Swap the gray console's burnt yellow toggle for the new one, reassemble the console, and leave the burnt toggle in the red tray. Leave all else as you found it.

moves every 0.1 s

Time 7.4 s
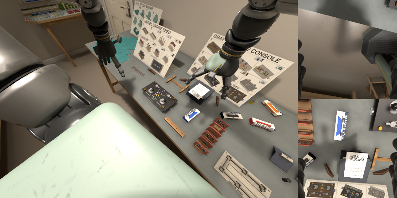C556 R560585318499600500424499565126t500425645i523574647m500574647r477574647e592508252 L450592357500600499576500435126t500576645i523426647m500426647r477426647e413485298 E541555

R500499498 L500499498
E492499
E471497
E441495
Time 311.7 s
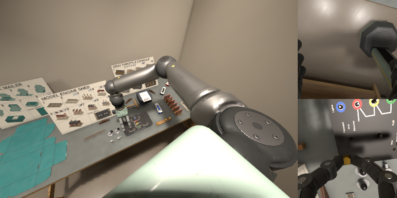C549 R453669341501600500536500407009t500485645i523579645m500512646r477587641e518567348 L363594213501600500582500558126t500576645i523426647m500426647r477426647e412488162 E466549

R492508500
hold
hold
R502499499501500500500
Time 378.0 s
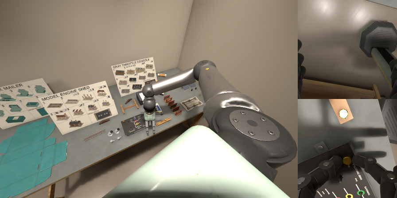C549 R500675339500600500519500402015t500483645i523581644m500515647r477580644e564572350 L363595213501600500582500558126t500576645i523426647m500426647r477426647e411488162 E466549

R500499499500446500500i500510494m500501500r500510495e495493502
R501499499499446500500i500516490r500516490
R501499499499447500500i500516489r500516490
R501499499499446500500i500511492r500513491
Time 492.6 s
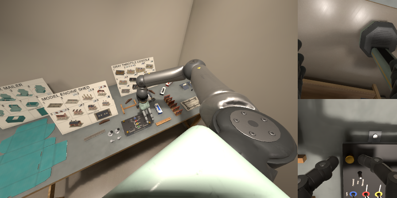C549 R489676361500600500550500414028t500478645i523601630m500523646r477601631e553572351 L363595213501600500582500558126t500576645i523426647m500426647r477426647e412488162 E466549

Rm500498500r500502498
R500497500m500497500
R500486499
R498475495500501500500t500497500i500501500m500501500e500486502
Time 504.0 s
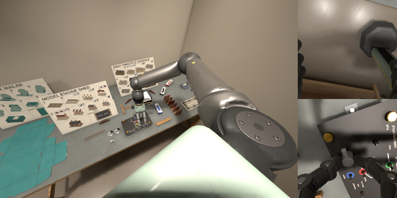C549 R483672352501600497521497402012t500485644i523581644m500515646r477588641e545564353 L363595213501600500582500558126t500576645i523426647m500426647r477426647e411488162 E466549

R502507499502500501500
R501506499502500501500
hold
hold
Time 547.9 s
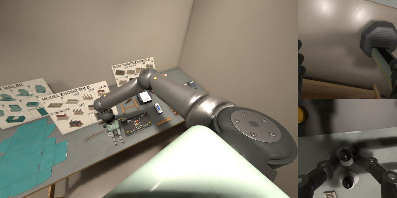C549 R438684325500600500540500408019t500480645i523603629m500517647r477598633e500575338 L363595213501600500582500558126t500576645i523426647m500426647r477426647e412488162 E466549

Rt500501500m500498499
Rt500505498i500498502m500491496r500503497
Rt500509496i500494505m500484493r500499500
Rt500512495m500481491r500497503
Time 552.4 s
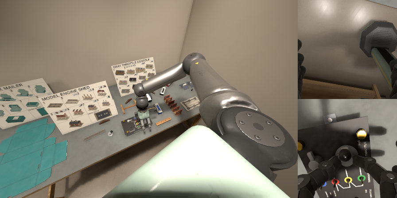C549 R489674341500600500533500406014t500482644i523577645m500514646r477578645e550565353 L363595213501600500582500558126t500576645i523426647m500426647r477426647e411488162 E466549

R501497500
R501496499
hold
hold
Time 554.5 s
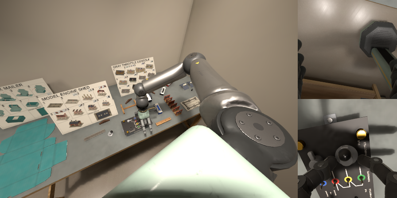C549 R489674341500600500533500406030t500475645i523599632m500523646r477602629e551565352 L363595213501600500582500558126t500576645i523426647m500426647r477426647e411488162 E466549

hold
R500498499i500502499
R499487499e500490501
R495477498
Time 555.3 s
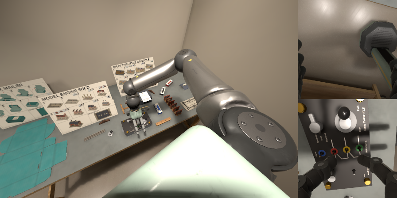C549 R475666336500600500536500407030t500475645i523603629m500523646r477603629e537561352 L363595213501600500582500558126t500576645i523426647m500426647r477426647e411488162 E466549

R452500484500496500500e449501491
R452499483500496501500 Le498500501
R453499483500496501500
R454500483500497500500
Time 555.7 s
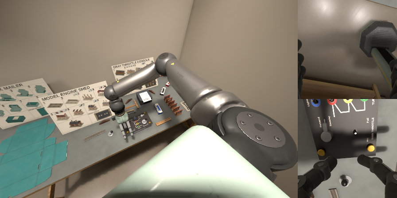C549 R454667329500600499542499409030t500475645i523603629m500523646r477603629e517563347 L363595213501600500582499558126t500576645i523426647m500426647r477426647e412488162 E466549

R453497484501497501500e454500480
R454500484501496501500e455501477
R459506486500496501500e459505476
R465513488500497501500e465511476
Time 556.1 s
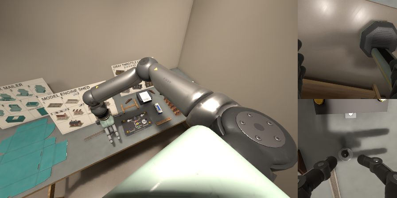C549 R434668322500600500547499412030t500475645i523603629m500523646r477603629e497564338 L363595213501600500582500558126t500576645i523426647m500426647r477426647e412488162 E466549

R479518493
R492520496
R499513499
hold
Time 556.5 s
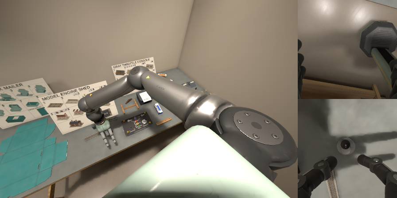C549 R427675320500600500548500412030t500475645i523602629m500523646r477603629e491569332 L364595213501600500582500558126t500576645i523426647m500426647r477426647e412488162 E466549

hold
hold
R501508500500499500500
R501517501
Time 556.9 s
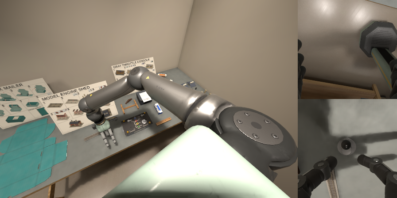C549 R427677320500600500548500412030t500475645i523602629m500523646r477603629e491570332 L363595213501600500582500558126t500576645i523426647m500426647r477426647e412488162 E466549

R502519500
R502517500
R502509500
hold
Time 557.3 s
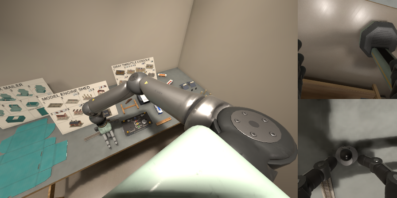C549 R427684320500600500548500413030t500475645i523602629m500523646r477603629e490575330 L364595213501600500582500558126t500576645i523426647m500426647r477426647e412488162 E466549

hold
R501499500t500502500m500499500
Rt500505500m500496500
hold
Rt500505500m500496500
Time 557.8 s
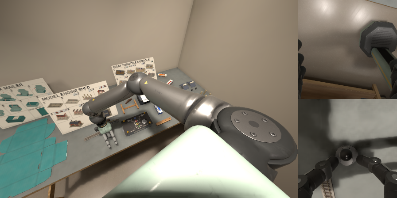C549 R427684320500600500549500413025t500478645i523602629m500520646r477603629e490575330 L363595213501600500582500558126t500576645i523426647m500426647r477426647e412488162 E466549

Rt500505500m500496500
Rt500505500m500496500
Rt500505500m500496500
Rt500501500m500499500
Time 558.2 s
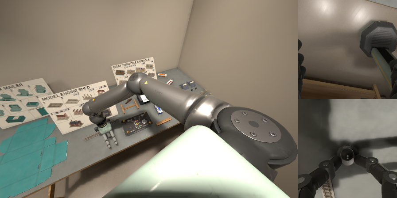C549 R427684320500600500549500413018t500482645i523602629m500518647r477603629e490575330 L363595213501600500582500558126t500576645i523426647m500426647r477426647e412488162 E466549

Rt500505498i500499501m500492497r500499501
Rt500509496i500496504m500484494r500495504
Rt500512495i500492506m500481492r500492506
Ri500492506r500493506
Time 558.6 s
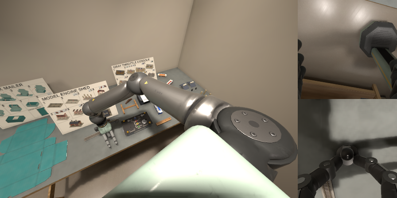C549 R427684320500600500549500413014t500484644i523597634m500516646r477597634e490575330 L363595213501600500582500558126t500576645i523426647m500426647r477426647e412488162 E466549

Rt500512495i500494505m500481492r500494505
Rt500508497i500493504m500487495r500493505
Rt500505498i500493504m500492497
R502497499i500494504
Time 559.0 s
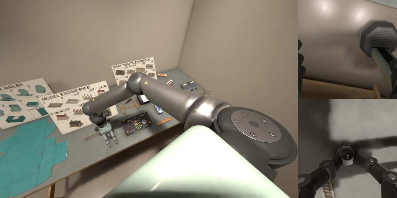C549 R427684320500600500549500413015t500484644i523588639m500516646r477589639e490575330 L363595213501600500582500558126t500576645i523426647m500426647r477426647e412488162 E466549

R502485499i500493504r500496503
R502471500i500493504r500495503
R506462501i500495503r500496502
R513458502500501499500i500496502r500501499
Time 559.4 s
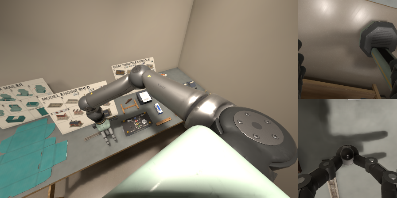C549 R428674320500600500549500413015t500483644i523583643m500516646r477585642e493568333 L364595213501600500582500558126t500576645i523426647m500426647r477426647e412488162 E466549

R526466506m500490497r500499500
R539478509499501499500t500507498m500488496r500497501
R549489512498502499500t500508497i500497501m500486495e542489524
R553497512t500510497m500485494r500495502
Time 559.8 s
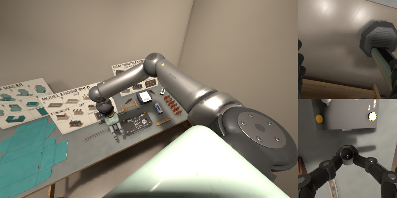C549 R443663324501600499547499412015t500483645i523580644m500516646r477583643e507561344 L364595213501600500582499558126t500576645i523426647m500426647r477426647e412488162 E466549

R552501512499502499500t500509497m500487495r500495502
R548503511498502499500t500505498m500492497
R537509508i500501500r500499501
R523514504
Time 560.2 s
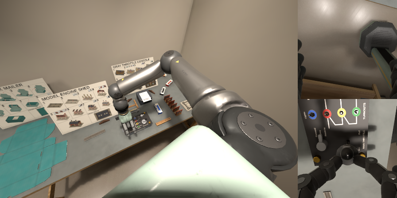C549 R462665329501600497545497411015t500483645i523578645m500516646r477579645e524561350 L363595213501600500582500558126t500576645i523426647m500426647r477426647e411488162 E466549

R511510502i500501499r500501500
hold
R501499499500501500500
hold
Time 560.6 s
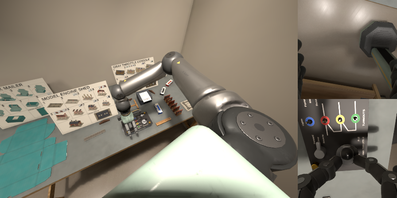C549 R465667329501600497544497410015t500483645i523579644m500516646r477579645e526563350 L363595213501600500582500558126t500576645i523426647m500426647r477426647e412488162 E466549

hold
R501504500500502500500
R500509500500504500500
R500509500500504500500
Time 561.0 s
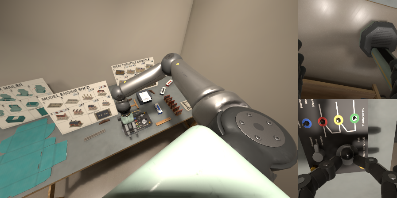C549 R465670330502600497541497409015t500483645i523579644m500516646r477579645e525564350 L363595213501600500582500558126t500576645i523426647m500426647r477426647e412488162 E466549

R501506500
R501505499
R502505499
hold
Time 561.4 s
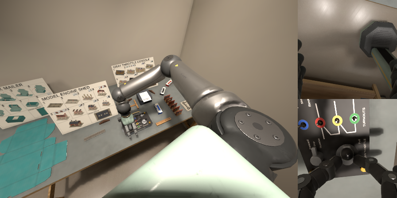C549 R465672329502600497540497408015t500483645i523579644m500516646r477579645e525566350 L363595213501600500582500558126t500576645i523426647m500426647r477426647e412488162 E466549

R501500500
hold
hold
R501502500501500501500
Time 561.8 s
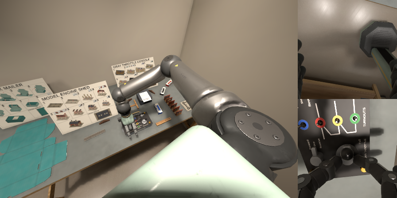C549 R465673329501600497540497408015t500483645i523579644m500516646r477579645e525566350 L363595213501600500582500558126t500576645i523426647m500426647r477426647e412488162 E466549

R501504500502500501500
R502505499502500501500
R502505499502500501500
Rt500506498m500490496
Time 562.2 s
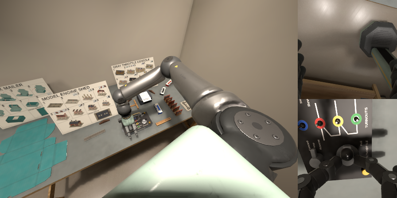C549 R465674330500600500540500408015t500484644i523579644m500516646r477579645e525567350 L363595213501600500582500558126t500576645i523426647m500426647r477426647e411488162 E466549

Rt500508498i500500501m500488496r500499500
Rt500509497i500499501m500486495
Rt500510496m500484494
Rt500512496m500482493
R502500500r500499500
R502498500
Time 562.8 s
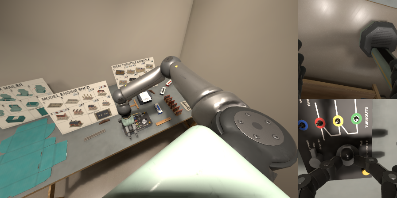C549 R465674330500600500540500408014t500484644i523579645m500516646r477578645e525567350 L363595213501600500582500558126t500576645i523426647m500426647r477426647e411488162 E466549

R502497500
R501496499t500509496i500499500m500484494
R501497499t500505498m500490497r500500501
Rm500491497r500501500
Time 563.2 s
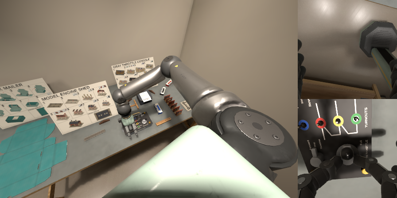C549 R465673329500600500540500408014t500484645i523578645m500516646r477577645e525567350 L363595213501600500582500558126t500576645i523426647m500426647r477426647e412488162 E466549

Rt500507498m500489496
Rt500508497m500487495
Rt500510496m500484494
R501500500t500512495m500482493
R501501500t500509496m500486494
Rt500503499m500495498
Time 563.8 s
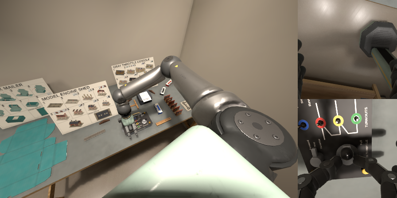C549 R465674330500600500540500408014t500484645i523577645m500515646r477578645e525567350 L363595213501600500582500558126t500576645i523426647m500426647r477426647e412488162 E466549

Rt500499500m500501500
Rt500499500m500501500
Rt500499500m500501500
Rt500499500m500501500
Rt500496500i500502499m500503500r500502499
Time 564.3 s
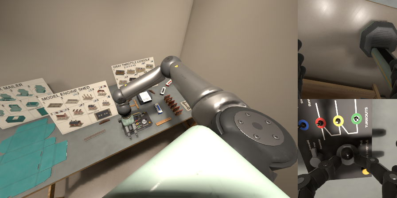C549 R465674330500600500540500408019t500482645i523577645m500518646r477578645e525567350 L363595213501600500582500558126t500576645i523426647m500426647r477426647e412488162 E466549

Rt500492500i500509496m500506500r500509495
Rt500493500i500513493r500514492
Rt500496500i500517490m500503500r500514492
Ri500516489r500512492
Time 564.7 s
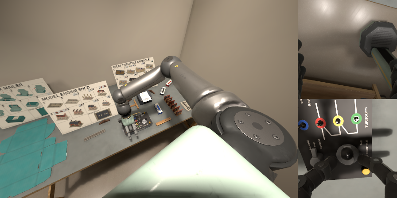C549 R465674330500600500540500408030t500476645i523592637m500523646r477592637e525567350 L363595213501600500582500558126t500576645i523426647m500426647r477426647e412488162 E466549

Ri500512491r500510493
Ri500508494r500508494
Rr500506495
Rr500504497
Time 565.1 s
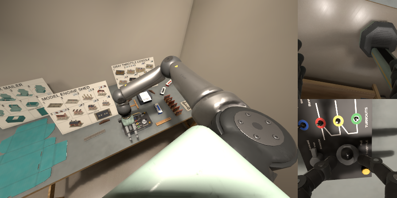C549 R465674330500600500540500408030t500476645i523603629m500523646r477600631e525567350 L363595213501600500582500558126t500576645i523426647m500426647r477426647e412488162 E466549

hold
hold
R503500499
R504500499t500502500m500499500
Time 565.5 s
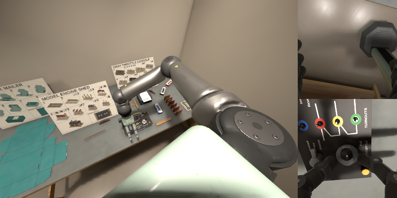C549 R465674329500600500540500408030t500476645i523602629m500523646r477603629e525567350 L363595213501600500582500558126t500576645i523426647m500426647r477426647e412488162 E466549

Rt500505500m500495500
hold
Rt500505500m500495500
Rt500505500m500495500
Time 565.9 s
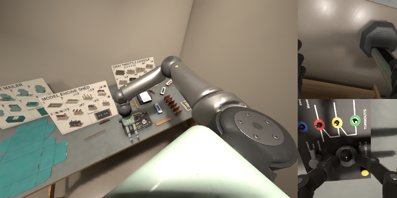C549 R465674329500600500540500408020t500480645i523602629m500518646r477602629e526567350 L363595213501600500582500558126t500576645i523426647m500426647r477426647e412488162 E466549

Rt500505500m500495500
Rt500505500m500495500
Rt500503499m500496499
Rt500507497i500498502m500489495r500497502
Rt500512495i500494505m500482492r500494505
Ri500492506m500481491r500494505
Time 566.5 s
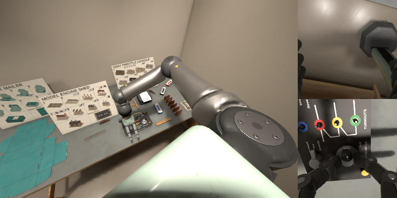C549 R465674329500600500540500408015t500483645i523601631m500516646r477600632e526567350 L363595213501600500582500558126t500576645i523426647m500426647r477426647e412488162 E466549

Rt500513495i500493506m500481492r500494505
Rt500511496i500494505m500484494r500494505
Rt500507498i500493504m500490497r500493505
Rt500506498m500491497r500493505
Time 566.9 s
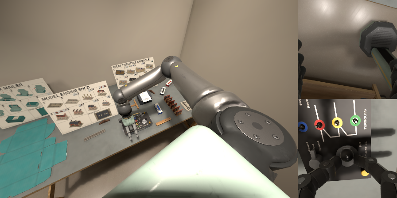C549 R465674329500600500540500408015t500483645i523593638m500516646r477593637e526567350 L363595213501600500582500558126t500576645i523426647m500426647r477426647e412488162 E466549

Ri500497502r500496502
R502497500r500497502
R502496500r500498501
R501497500i500504497r500496502
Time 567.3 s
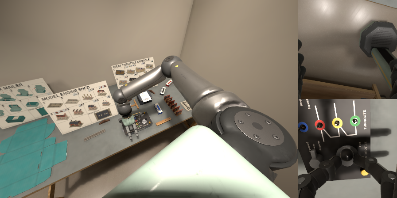C549 R466674329500600500540500408016t500483645i523587642m500516647r477588641e526567350 L363595213501600500582500558126t500576645i523426647m500426647r477426647e412488162 E466549

Rt500507497i500503498m500489496r500497502
Rt500509497m500487495r500496502
Rt500510496i500503498m500485494r500496502
Rt500512495m500482492r500498501
R501499499t500513494m500480491r500498501
R501500499t500510496i500502499m500485494r500498501
